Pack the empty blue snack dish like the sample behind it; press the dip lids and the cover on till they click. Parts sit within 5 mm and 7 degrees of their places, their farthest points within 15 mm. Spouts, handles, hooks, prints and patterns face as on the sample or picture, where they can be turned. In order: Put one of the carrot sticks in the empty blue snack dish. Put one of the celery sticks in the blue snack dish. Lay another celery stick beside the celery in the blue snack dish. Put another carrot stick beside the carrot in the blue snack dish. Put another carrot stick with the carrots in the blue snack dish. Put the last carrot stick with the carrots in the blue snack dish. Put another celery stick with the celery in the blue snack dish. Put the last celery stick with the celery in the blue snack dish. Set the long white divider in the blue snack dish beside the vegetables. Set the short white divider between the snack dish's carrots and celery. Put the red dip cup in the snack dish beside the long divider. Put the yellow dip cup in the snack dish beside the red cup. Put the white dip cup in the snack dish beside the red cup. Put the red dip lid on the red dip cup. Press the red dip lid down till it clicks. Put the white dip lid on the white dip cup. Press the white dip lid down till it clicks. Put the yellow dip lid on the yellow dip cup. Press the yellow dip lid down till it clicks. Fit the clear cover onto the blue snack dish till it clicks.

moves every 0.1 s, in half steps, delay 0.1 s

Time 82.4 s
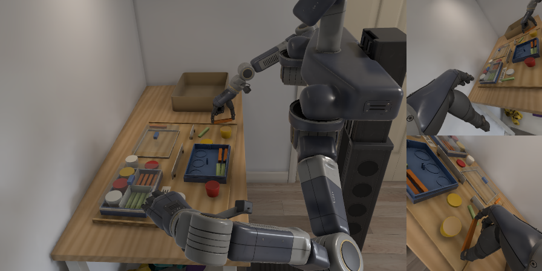C532 R515678570500600501403500477056t515498625i515594626m506544566r490540559l479540553e608595594 L477636376479591535548541422096t515512623i521394624m504394625r487393622l472396602e559642354

R491498446498464501500e473526512
R491498446498464501500t501514501m500501498r499501499l500501499
R492500447500464500500
R492500447499464498500
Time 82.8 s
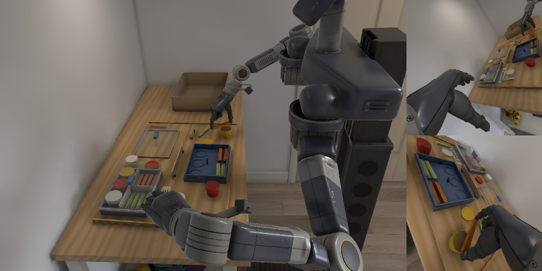C532 R512678558499600501413500451056t515498625i515594626m506544563r490541557l478541551e602599596 L477636377479591535548541422096t515512623i521394624m504394625r487393622l472396602e559641354

R493500449499464498500
R492500450500464500500e454518511
R492498450500464500500e448514509
R492498447498464501500e446516506
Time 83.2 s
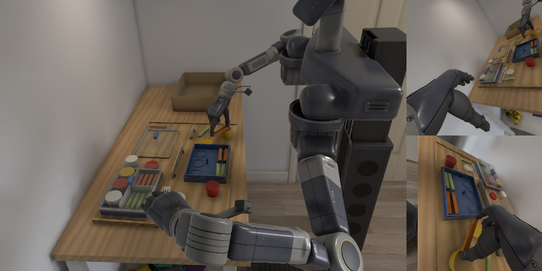C532 R510678546500600501430501428056t516498625i515594626m506545563r490542556l478542551e593604599 L477636377479591535548541422096t515512623i521394624m504394625r487393622l472396602e559641354

R491500446498464501500
R491500444500464500500
R491498441500464500500
R490500439500464500500
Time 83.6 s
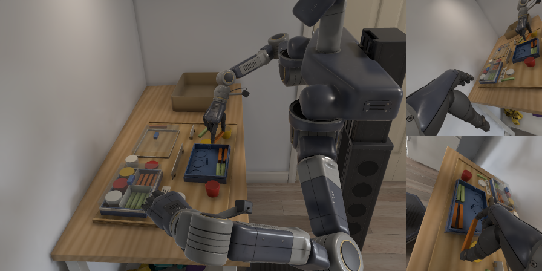C532 R508678534500600500453500412056t516498625i515594626m506545563r490542556l478542551e580608600 L477636377479591535548541422096t515512623i521394624m504394625r487393622l472396602e559642354

R490500435500466500500e419508489
R491504437500468500500e418506482
R495516457500476500500
R498524479498484501500
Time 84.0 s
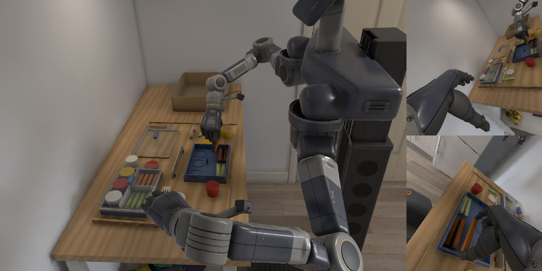C532 R505678519500600501478501402056t516498625i515594626m506545563r490542556l478542551e562611597 L477636376479591535548541422096t515512623i521394624m504394625r487393622l472396602e559642354

R501516493t499514501i501486501r500501499
hold
hold
hold
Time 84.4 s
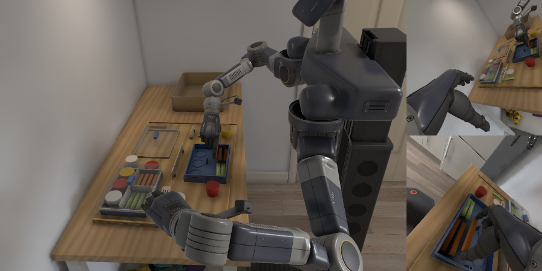C532 R505682516500600500485500401056t515498625i515594626m506545563r490543556l478542551e559614596 L477636377479591535548541422096t515512623i521394624m504394625r487393622l472396602e559642354

R490504503501500502500
R480512506500500504500
R484524504501500506500
R490534503502502508500
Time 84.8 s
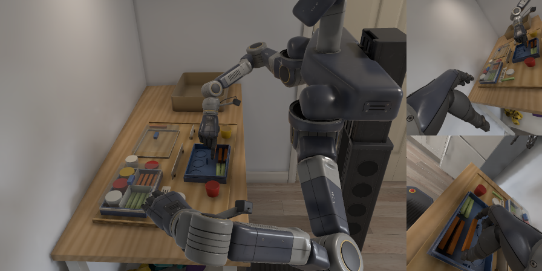C532 R502683517498600500485500401056t514498625i515594626m506545563r490543556l478542551e558615596 L477636376479591535548541422096t515512623i521394624m504394625r487393622l472396602e559642354

R496528500
R501518502499500503500e499508498
Rt501514501
hold
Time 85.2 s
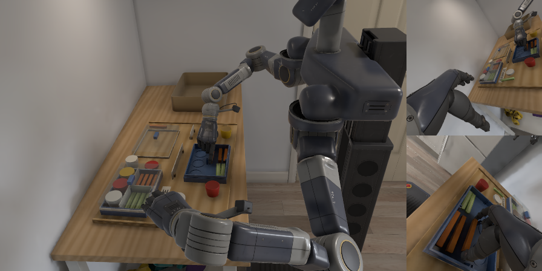C532 R500689517495600501485500401056t514498625i515594626m506545563r490543556l478542551e557619595 L477636376479591535548541422096t515512623i521394624m504394625r487393622l472396602e559642354

hold
Rt501507501i500493501
Rt499500500i500500501
Rt500498500i500502500
Rt499497500i500502500
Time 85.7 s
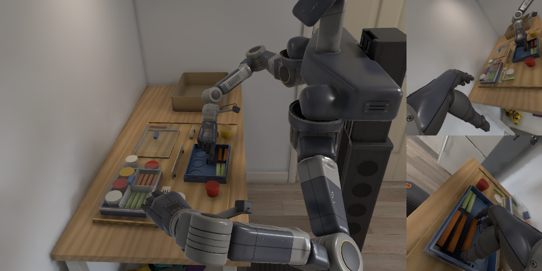C532 R501689517494600501485500401058t515497625i515596626m506545563r490543556l478542551e558619595 L477636376479591535548541422096t515512623i521394624m504394625r487393622l472396602e559642354

Rt500497500i500502500
Ri500502500
Ri500503500m500499504r500500503l501498502
Rm500499506r500499504l501497503
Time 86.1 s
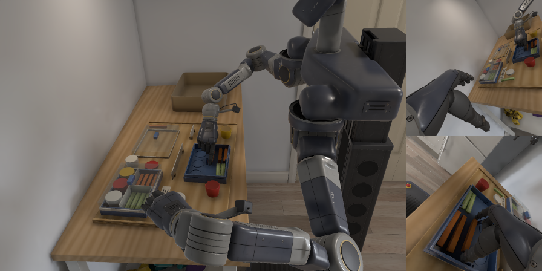C532 R501689517494600501485500401063t514494625i515598626m506545563r490543556l478542551e558619595 L477636376479591535548541422096t515512623i521394624m504394625r487393622l472396602e559642354

Rt500499500r500498507l500498505
R502498499504500500500m500500506
R502496499508500498500m500500506r500500504l500500502
R501492497519500497500i500502499r500500502l501500502
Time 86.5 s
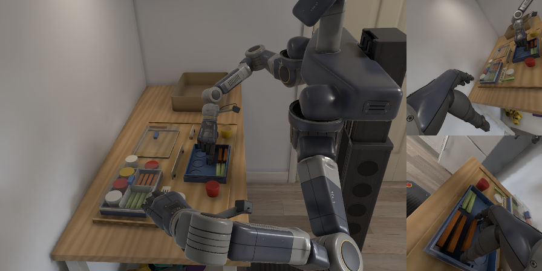C532 R501689517495600503485502401063t514493624i515599626m506544570r490541563l478539556e557618595 L477636377479591535548541422096t515512623i521394624m504394625r487393622l472396602e559642354

R501486497529500496500r500500502
R502484495534500496500e430426467
R502486495532500497500t501499500r500500502l500500502
R504490503520500499500r500499501
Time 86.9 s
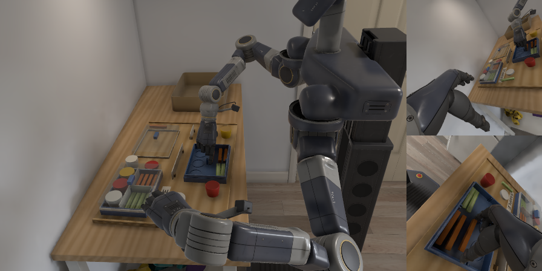C532 R500686517498597525485524404062t514493625i515596626m506544574r490541565l479539558e545606591 L477636376479591535548541422096t515512623i521394624m504394625r487393622l472396602e559642354

R504496512
R504500516
R503498514
R503492505
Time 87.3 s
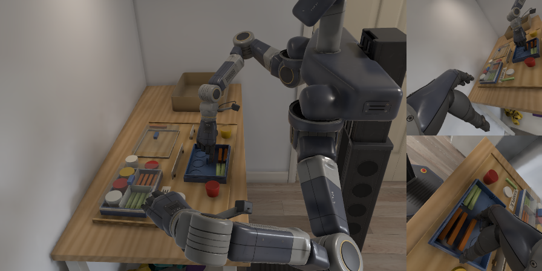C532 R501686519499595530485529406062t515493625i515596626m506544574r490540566l478539559e542601589 L477636376479591535548541422096t515512623i521394624m504394625r487393622l472396602e559642354

R503486501
R502484512
R501484527
R495490546
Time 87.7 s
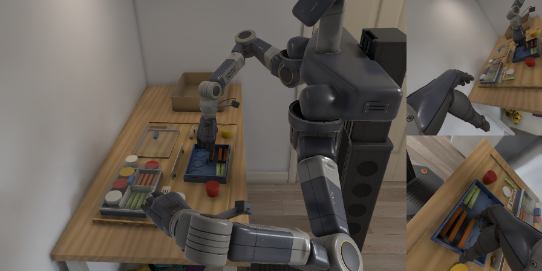C532 R501683521499595530485529406062t515493625i515596626m506544574r490540566l478539559e545600590 L477636376479591535548541422096t515512623i521394624m504394625r487393622l472396602e559642354

R491500559e530502514
R492512549
R497518533
R508516514
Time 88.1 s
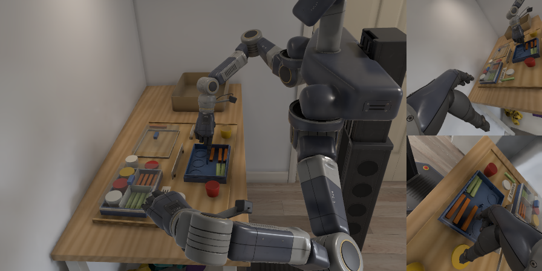C532 R499684532499596530485529405062t515493625i515596626m506544574r490540566l478539559e551601593 L477636377479591535548541422096t515512623i521394624m504394625r487393622l472396602e559642354

R519508501
R525502496
R523498497
R515488499
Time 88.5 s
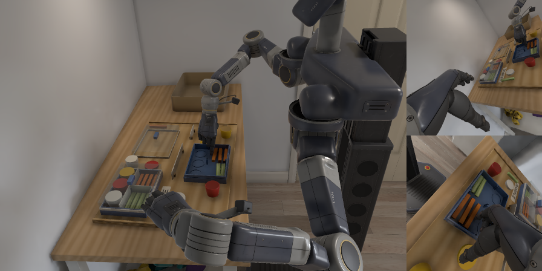C532 R503685532499595530485529406062t515493625i515596626m506544574r490540566l478539559e554602595 L477636376479591535548541422096t515512623i521394624m504394625r487393622l472396602e559642354

R507476501
R501470502e504480500
R501470502
R502482499
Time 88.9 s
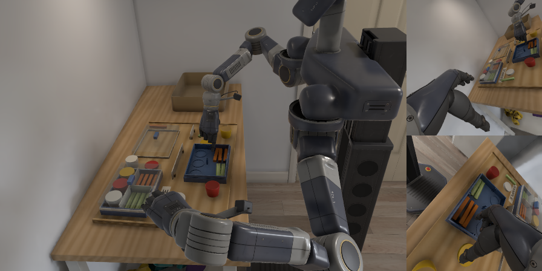C532 R504680532499595530485529406062t515493625i515596626m506544574r490540566l478539559e556599595 L477636376479591535548541422096t515512623i521394624m504394625r487393622l472396602e559642354

hold
hold
hold
hold
R497490506500502500500t500497499i500508498
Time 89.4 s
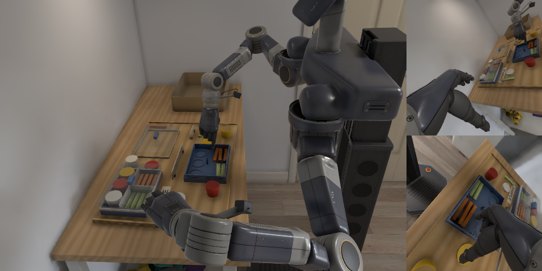C532 R504679532499595530485529406062t515493625i515596626m506544574r490540566l478539559e556598595 L477636376479591535548541422096t515512623i521394624m504394625r487393622l472396602e559642354

R485484515500506500500
R467488531496514502500
R449496545496524505500i500503499e505504502
R443500551496532505500
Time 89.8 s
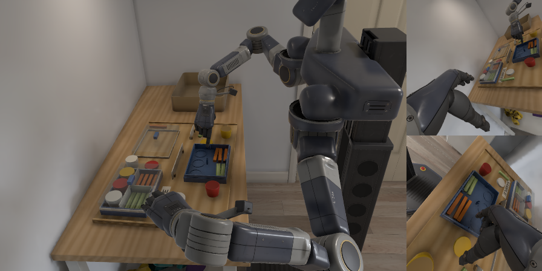C532 R498677537500596528477528407068t515490624i515603625m506544574r490540566l478539559e557598595 L477636376479591535548541422096t515512623i521394624m504394625r487393622l472396602e559642354

R443500551496534505500
R447498546494534506500
R451498544495534507500
R455498542497534506500e497500499
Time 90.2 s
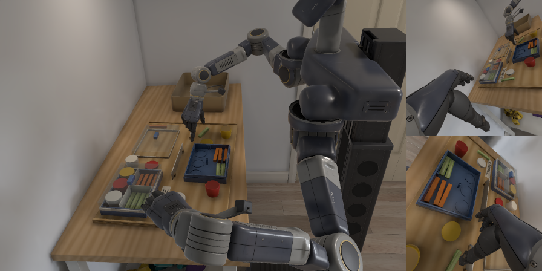C532 R485677547504597524453523415068t515490624i515602625m506544574r490540566l478539559e558600596 L477636376479591535548541422096t515512623i521394624m504394625r487393622l472396602e559642354

R455498540497534506500e495498498
R455498540497534506500e492502498
R457500539494534506500e492502498
R459500538494534506500
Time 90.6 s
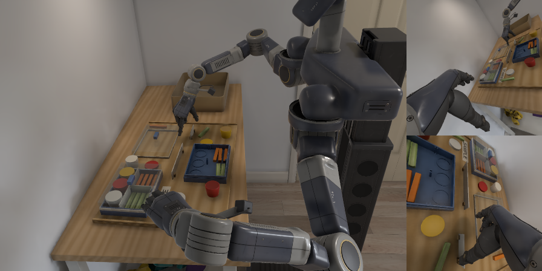C532 R475677556506598519431518430068t515490624i515602625m506544574r490540566l478539559e557601596 L477636376479591535548541422096t515512623i521394624m504394625r487393622l472396602e559642354

R459498538497534506500
R459498538497534506500
R459498538495534507500
R459500538494534506500e483500493
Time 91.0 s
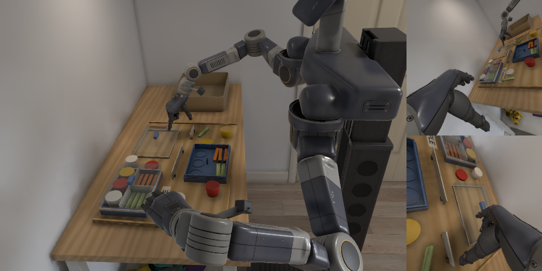C532 R465677564506599514414512450068t515490624i515602625m506544574r490540566l478539559e555601595 L477636376479591535548541422096t515512623i521394624m504394625r487393622l472396602e559642354

R457500539496534505500e476496490
R457498539497534506500e476498490
R457498539495534507500e476502490
R455498540495534507500e473500487
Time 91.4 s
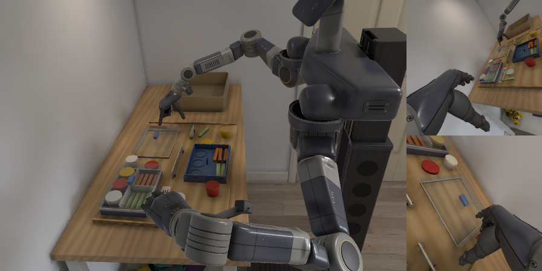C532 R455677573505600508404507474068t515490624i515602625m506544574r490540566l478539559e551601593 L477636377479591535548541422096t515512623i521394624m504394625r487393622l472396602e559642354

R453498543496534505500
R449500545496534505500
R451508544497534506500
R457526539497532506500
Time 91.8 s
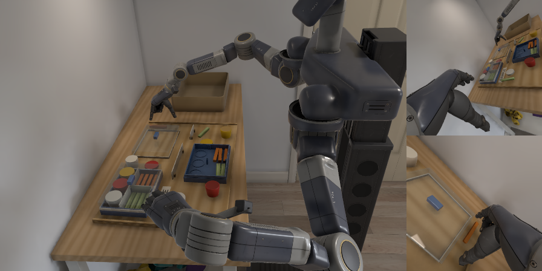C532 R444677582503600503400503500068t515490624i515602625m506544574r490540566l478539559e544602590 L477636376479591535548541422096t515512623i521394624m504394625r487393622l472396602e559642354

R467544531497528506500
R483546518497520504500e475526484
R497534506499510503500e485510490
R500516500501504502500e492504493
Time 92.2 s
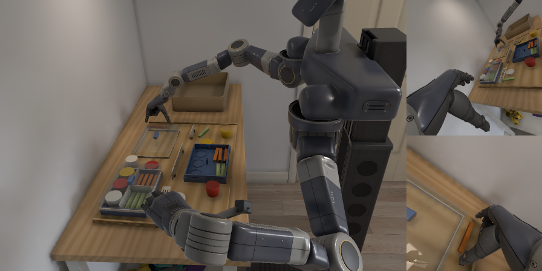C532 R437686588500600500402500518068t515490624i515602625m506544574r490540566l478539559e537608586 L477636377479591535548541422096t515512623i521394624m504394625r487393622l472396602e559642354

hold
hold
hold
R504506500t500508501i500495501
R505514502
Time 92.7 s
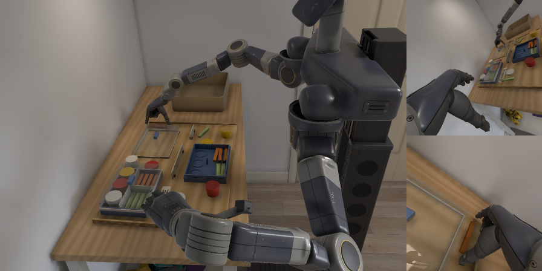C532 R437687588500600500402500519068t515490624i515602625m506544574r490540566l478539559e537608585 L477636376479591535548541422096t515512623i521394624m504394625r487393622l472396602e559642354

R505516502i500496500
R503512501t500504500i500501499
Ri500505499
Rt500509501i500499500m500500499r500500499l501500499
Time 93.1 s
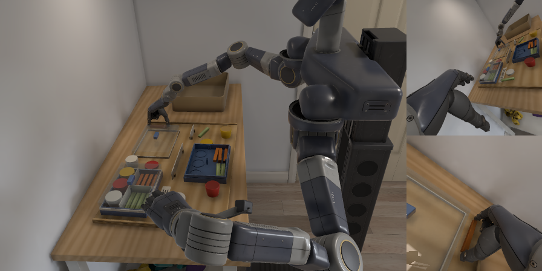C532 R438690588500600500402500519058t515496624i515595627m506544574r490540566l478539559e537610585 L477636376479591535548541422096t515512623i521394624m504394625r487393622l472396602e559642354

Rt500514502i500492501m500500497r500500497l501500497
Rt500513502i500487502
Rt500514501i500485502m500500497r500500497
Rm500500497r500500497l501501498
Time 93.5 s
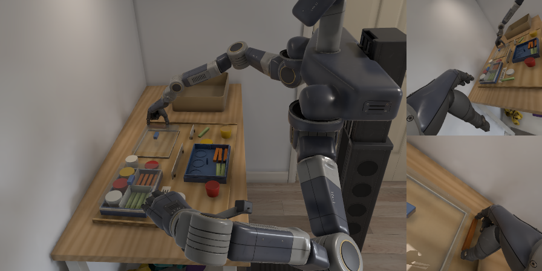C532 R438691588500600500402500519055t515500625i515596626m506544571r490540563l479539557e536611585 L477636376479591535548541422096t515512623i521394624m504394625r487393622l472396602e559642354

R503488501m500500497l501501498
R504472498500498500500m500500497r500500497l500501498
R512450489500488500500m500500497r500500497l500500498
R525438475498478501500
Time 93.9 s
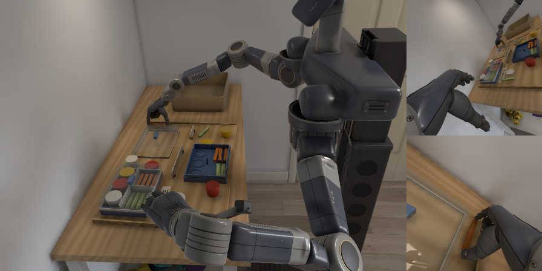C532 R438688588500600500402500519055t515500625i515596626m506544568r490540561l479540554e537609586 L477636377479591535548541422096t515512623i521394624m504394625r487393622l472396602e559642354

R542450460498472501500m500500497r500501498l500501498e537470523
R552472445500466500500
R554488440500464500500
R551496443500464500500m500501498r500501499l500501499
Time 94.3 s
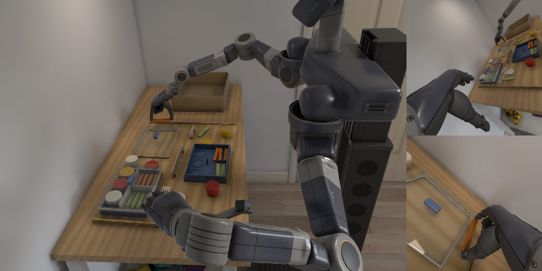C532 R446678579500600500400500498055t515500625i515596626m506544565r490541558l479541552e546603591 L478636376479591535548541422096t515512623i521394624m504394625r487393622l472396602e559642354

R551500446499466498500
R549500447497466499500e527514513
R548500450498464501500r499501499e524512510
R546500451500464500500
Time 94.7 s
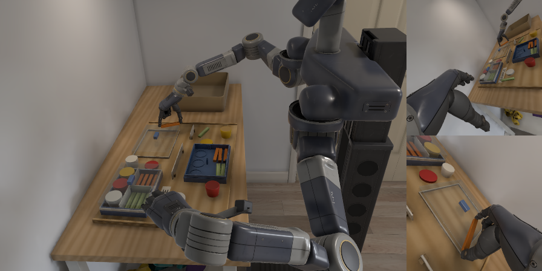C532 R457678566500600500404500471056t515500625i515596626m506545563r490541557l478542551e554605595 L477636377479591535548541422096t515512623i521394624m504394625r487393622l472396602e559642354

R544500451499464498500
R543498452499466498500
R545500453500466500500
R544500451500464500500
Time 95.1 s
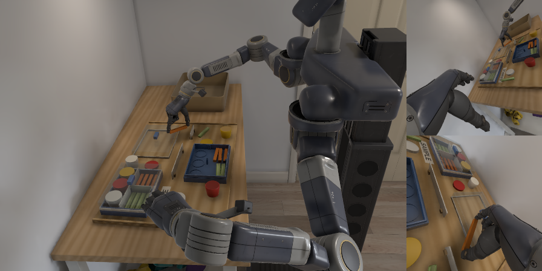C532 R466678556500600500416500446056t515500625i515596626m506545563r490542556l478542551e558608596 L477636377479591535548541422096t515512623i521394624m504394625r487393622l472396602e559642354

R544500451499464498500e505510502
R544500451497466499500
R547500452500466500500
R548498450500464500500
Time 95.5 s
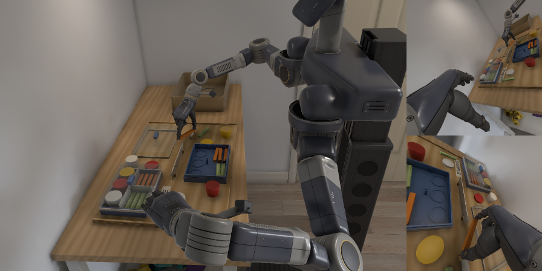C532 R476678545500600500434500425056t515500625i515596626m506545563r490542556l478542551e561611597 L477636376479591535548541422096t515512623i521394624m504394625r487393622l472396602e559642354

R549500447500464500500e497508499
R551500446500466500500e495504498
R551500443499466498500e489504497
R554500440499466498500e486506496
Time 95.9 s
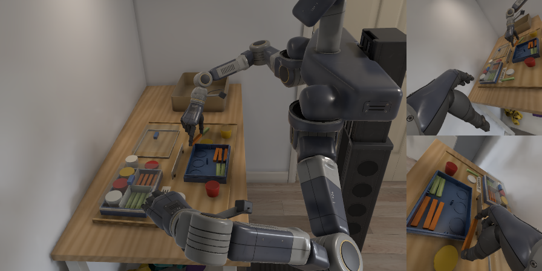C532 R487678533499600500456500410056t515500625i515596626m506545563r490542556l478542551e561613597 L477636377479591535548541422096t515512623i521394624m504394625r487393622l472396602e559642354

R557502440500468500500e486508494
R552506445500472500500e483508493
R535516463499480498500e486512496
R517522484500488500500e488512495
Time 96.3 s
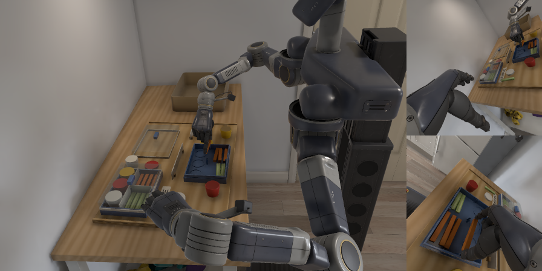C532 R498679520500600500480500402056t515500625i515596626m506545563r490542556l478542551e558614596 L477636376479591535548541422096t515512623i521394624m504394625r487393622l472396602e559642354

R505516497
hold
R501498502497500499500
hold
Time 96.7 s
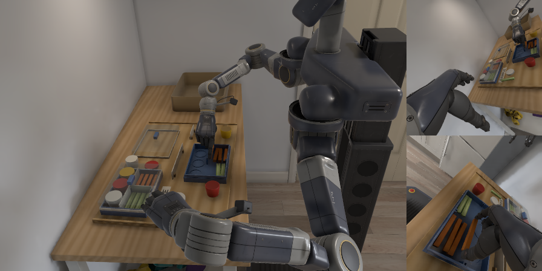C532 R500682517500600501485500401056t515500625i515596626m506545563r490542556l478542551e556616595 L477636376479591535548541422096t515512623i521394624m504394625r487393622l472396602e559642354

R503500501500500500500
R503500501
R503502501501500502500
R503516501501500506500
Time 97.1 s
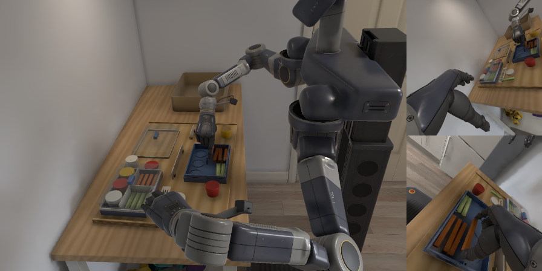C532 R500682517500600500485500401056t515500625i515596626m506545563r490542556l478542551e557616595 L477636376479591535548541422096t515512623i521394624m504394625r487393622l472396602e559642354

R504532500500500509500
R503534501
R503528501501500502500
R503514501
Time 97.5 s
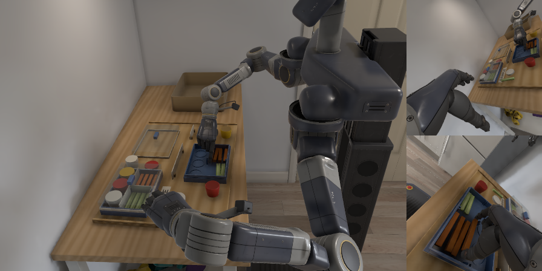C532 R501688517496600500485500401056t515500625i515596626m506545563r490542556l478542551e558620595 L477636376479591535548541422096t515512623i521394624m504394625r487393622l472396602e559642354

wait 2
Rt501510501i501489502r500501499
Rt500503501i500496501r500501500
R501502502t500499500i500501500r500499500
Rt500498500i500502500r500499500
hold
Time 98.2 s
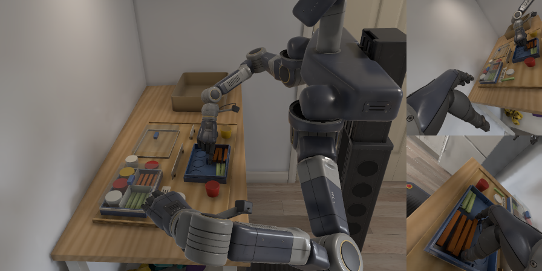C532 R500689517496600501485500401058t514499625i515597626m506545563r490542556l478542551e558621595 L477636376479591535548541422096t515512623i521394624m504394625r487393622l472396602e559642354

Rt500499500
R503500501
hold
Ri500502499
hold
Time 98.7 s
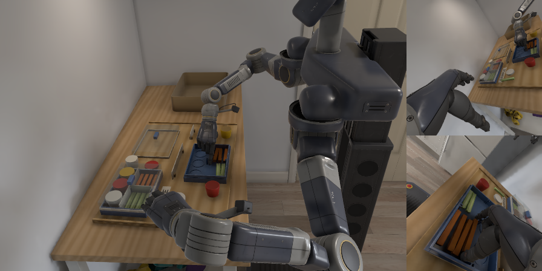C532 R500690518496600501485500401060t514496625i515597626m506545563r490541556l478542551e558621595 L477636376479591535548541422096t515512623i521394624m504394625r487393622l472396602e559642354

hold
Ri500503499
R503500501503500501500t500502501
R502498499504500500500i500504499e488482499
R501494497512500498500
R500488496525500496500i500504499
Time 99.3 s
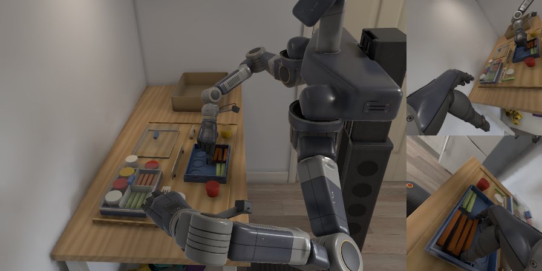C532 R501689517496600502485502401060t514496625i515597626m506545563r490541556l478542551e557619595 L477636376479591535548541422096t515512623i521394624m504394625r487393622l472396602e559642354

R501484493533500494500i500501500
R502484490534500496500t500496499i500499500m500499505r500499504l500500502
R502488495526500498500i500499500m500498507l500499503
R504494507513500500500m500499508r500499507l501497504e483474489
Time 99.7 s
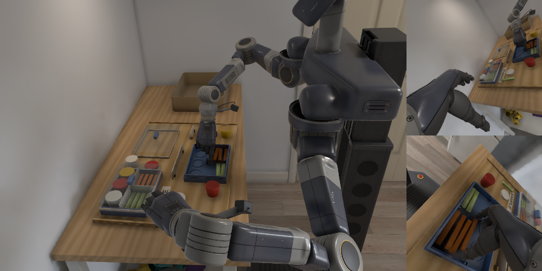C532 R500687517499597524486524404060t514498625i515600626m506545563r490541557l478542551e544606590 L477636376479591535548541422096t515512623i521394624m504394625r487393622l472396602e559642354

R504498516t500498500i500501500m500500506l501498505e503486501
R505498518t501499500i500501500m500500504r500500504l500500503
R505492513t501499500m500500503r500500502l500500503
R503480505r500500502
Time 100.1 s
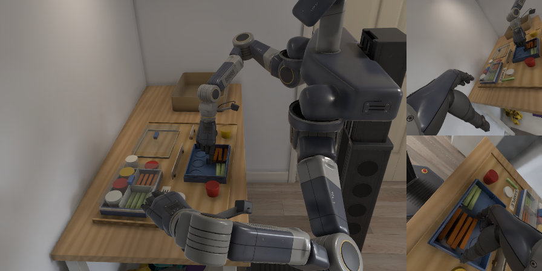C532 R501686519500595530486530406064t514493625i515600625m506544572r490540564l479539557e542602589 L477636376479591535548541422096t515512623i521394624m504394625r487393622l472396602e559642354

R501470502
R503470501l501500501
R503476501
hold
